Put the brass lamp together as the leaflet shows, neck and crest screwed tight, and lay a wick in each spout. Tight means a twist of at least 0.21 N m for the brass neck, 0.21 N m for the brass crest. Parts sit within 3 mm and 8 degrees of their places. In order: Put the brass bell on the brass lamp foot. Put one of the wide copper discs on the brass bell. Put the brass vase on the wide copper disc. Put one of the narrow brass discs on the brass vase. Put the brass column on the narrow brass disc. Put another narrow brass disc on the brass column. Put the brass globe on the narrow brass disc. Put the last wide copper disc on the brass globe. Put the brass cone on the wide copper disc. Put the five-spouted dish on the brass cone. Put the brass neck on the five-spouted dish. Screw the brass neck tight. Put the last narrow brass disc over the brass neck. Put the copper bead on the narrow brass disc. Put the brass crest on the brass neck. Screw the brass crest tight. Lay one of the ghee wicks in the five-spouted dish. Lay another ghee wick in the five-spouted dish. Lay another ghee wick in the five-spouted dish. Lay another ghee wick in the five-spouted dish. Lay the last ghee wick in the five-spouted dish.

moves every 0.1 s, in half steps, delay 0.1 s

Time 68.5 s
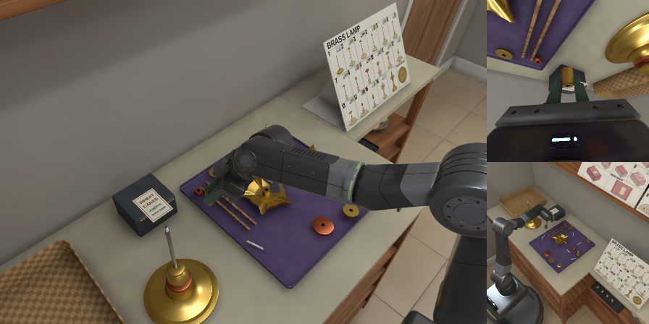C547 R484681388439579507489500401023e587602328

R479400423
R477402423
R480400421
R478402419
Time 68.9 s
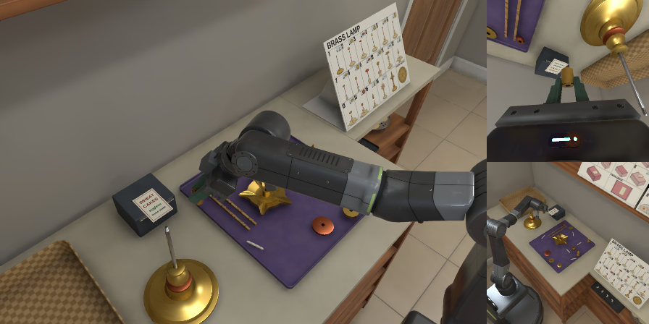C547 R479660372439579507489500401023e593599320

R478406417
R476420413
R476438411
R477464423
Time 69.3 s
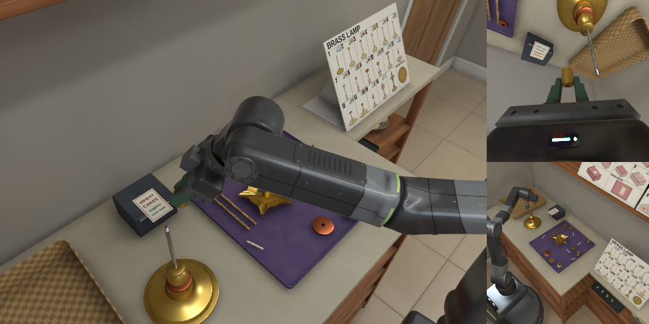C547 R474640354439579507489500401023e595598314

R484484445
R491496470
R499498488
hold
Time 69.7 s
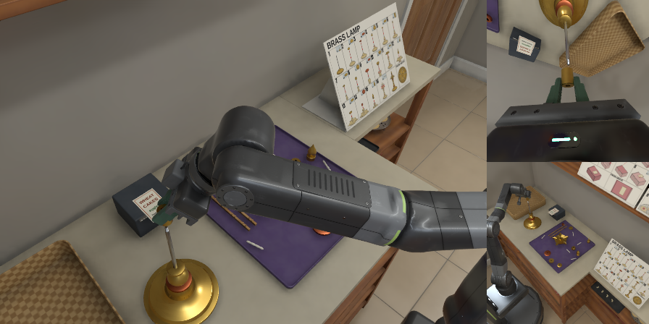C547 R470636342439579507489500401023e594598311

hold
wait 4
R504498502
hold
hold
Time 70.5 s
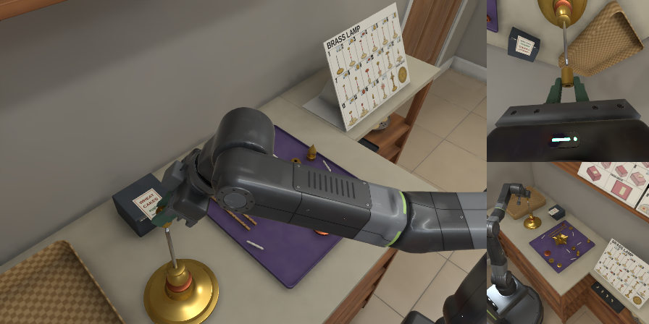C547 R470636342439579506489500401023e595598311

hold
R500510500
R500520500
R502526500
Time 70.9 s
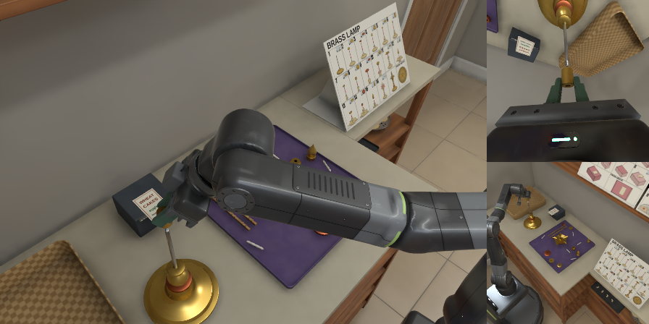C547 R470637342439579506489500401023e594598311

R504524500
R502526500
R502528500
R502544500
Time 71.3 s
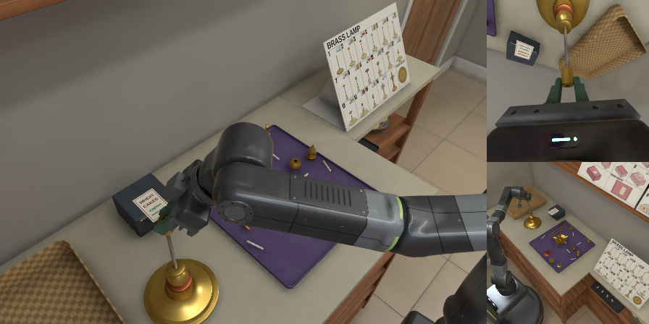C547 R470643342439579506489500401023e595598311

R502560500
R502570500
R502572500
R502572500
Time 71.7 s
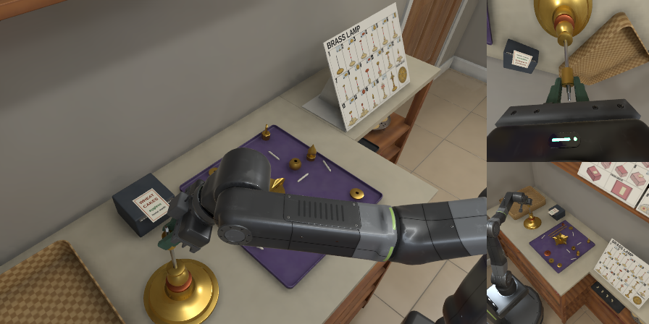C547 R470657342439579506489500401023e594598311

R504572500
R504564500
R502552500
R502534500
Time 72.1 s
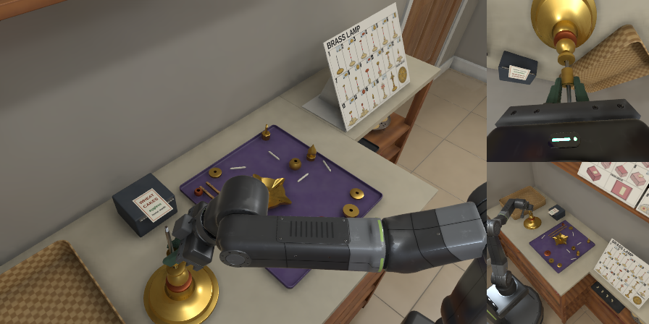C547 R470670342439579506489500401023e591599312

R502520500
R502508500
hold
hold
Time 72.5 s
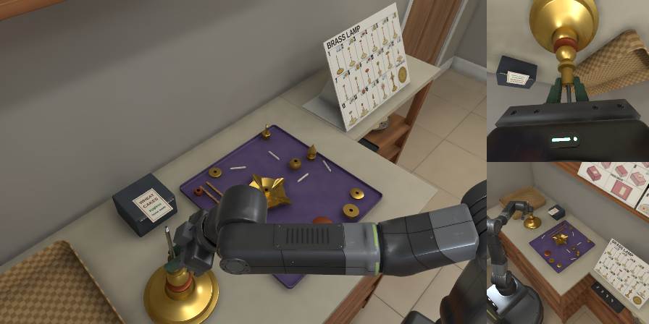C547 R470675342439579506489500401023e590600312

R502500500500500500516
hold
hold
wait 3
R508492500
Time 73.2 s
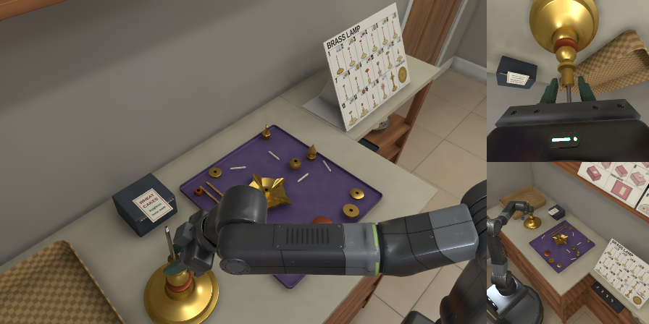C547 R470676342439579506489500401039e590600312

R516480499
R530464499
R544452498
R560452509500500500521
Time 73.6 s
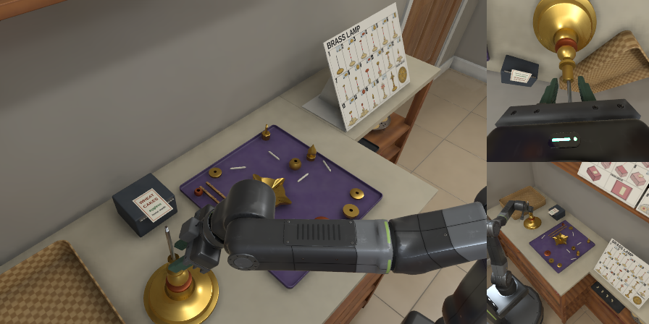C547 R474671341439579507489500401039e594598311

R575466523
R586488542
R596510556
R601524567
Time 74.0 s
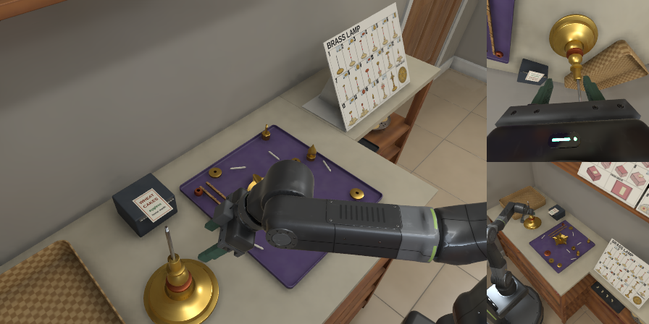C547 R490666347438579506489500401060e608596311

R601532571
R601534571
R601534571
R603534571
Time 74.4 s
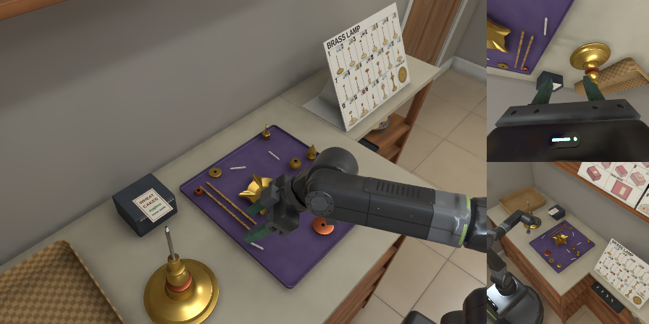C547 R512672362438578506489499401060e619595309

R601536573
R601536573
R601534573
R601534571
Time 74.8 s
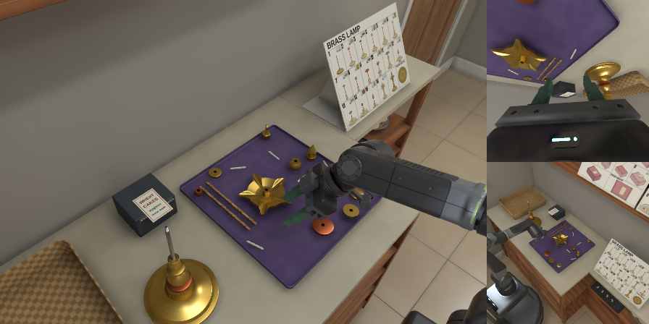C547 R533680377438578506489499401060e623595307

R601536573
R601536573
R601536573
R601536573
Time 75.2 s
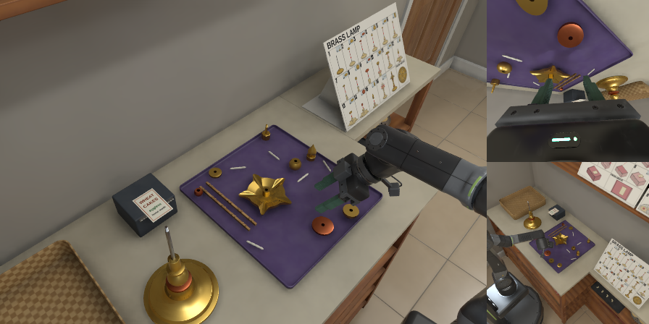C547 R555687392438578506489499401060e620595311

R601536573
R597534568
R589532564
R572524551
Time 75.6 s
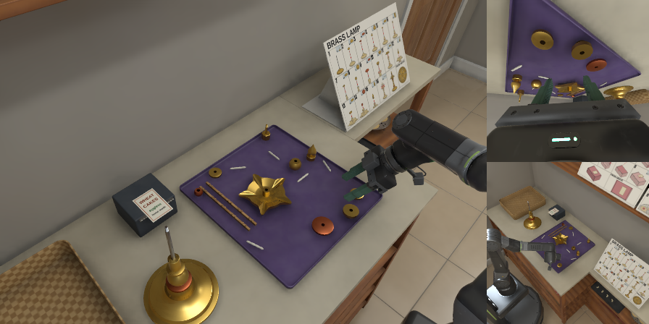C547 R576694407438578506489500401060e617596323

R548516536
R527510519
hold
hold
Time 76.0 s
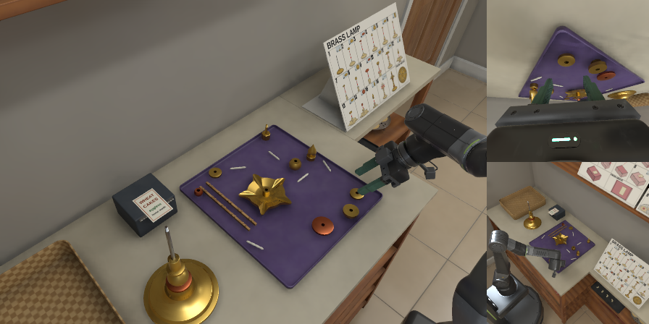C547 R585698414438579506489499401060e618598333

hold
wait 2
R498498496
R496498496
hold
